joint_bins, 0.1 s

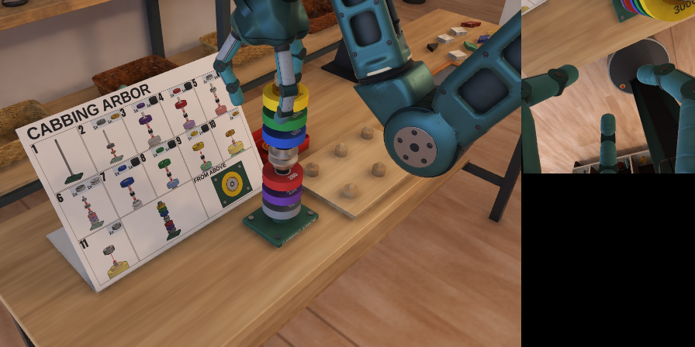R joints 0 22 128 21 -113 165, 462 36 346, 0 0 -100, -86 -50 0, 69, tips 0 -43 152, 37 21 152, -37 21 152. Torso joints 814. Base. Camera 78 521 694, 50 -61 -61, -77 -64 0

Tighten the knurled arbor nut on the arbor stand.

done
